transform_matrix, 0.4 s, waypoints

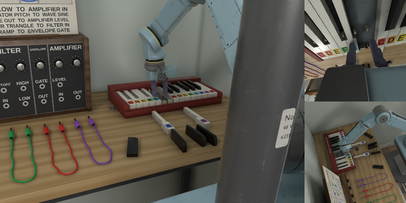R 646 -72 61, 0 -8 -100, 1 -100 8, 31. Camera -220 361 415, 84 -41 -37, -42 -91 4
matrix: 1.000 0.010 0.001 0.646 0.011 -0.996 -0.085 -0.072 0.000 0.085 -0.996 0.061; gripper: 0.031

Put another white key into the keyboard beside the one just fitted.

matrix: 1.000 -0.019 -0.001 0.512 -0.019 -1.000 -0.005 -0.028 0.000 0.005 -1.000 0.076
